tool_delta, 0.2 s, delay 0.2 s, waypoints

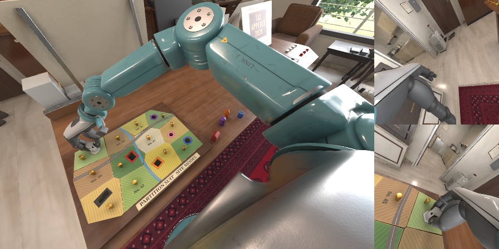R -331 389 214, -5 100 -5, -98 -6 -20, 10, tips 15 34 124, 24 62 126, 6 56 125. L -390 128 -451, 0 100 0, 98 0 -21, 96, tips 15 12 123, 21 -106 124, 4 -106 125. Base. Head -39 52. Camera 437, 0 78 62, 100 0 0

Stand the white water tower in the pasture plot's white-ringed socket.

R500500500501500500502t500499500i500502500m500502500 L500500500500500500500 B500500500 E500499
